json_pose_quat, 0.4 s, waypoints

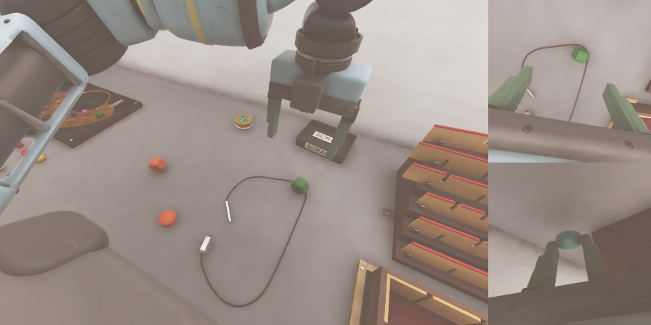R 666 -385 851, 22 51 -84, -92 39 -1, 30. L 499 74 936, 0 0 -100, -6 -100 0, 90. Base. Head 28 47. Camera 231 37 1152, 60 32 -73, 47 -88 0
{"right": {"position": [0.666, -0.385, 0.851], "rotation": [0.240, -0.531, 0.797, 0.157], "gripper": 0.030}, "left": {"position": [0.499, 0.074, 0.936], "rotation": [0.001, 1.000, -0.028, 0.000], "gripper": 0.090}, "base": [0.000, 0.000, 0.000], "head": [0.486, 0.819]}

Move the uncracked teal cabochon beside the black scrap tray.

{"right": {"position": [0.594, -0.401, 0.902], "rotation": [0.238, -0.528, 0.800, 0.156], "gripper": 0.014}, "left": {"position": [0.524, 0.104, 0.932], "rotation": [-0.002, 0.984, -0.179, 0.003], "gripper": 0.076}}
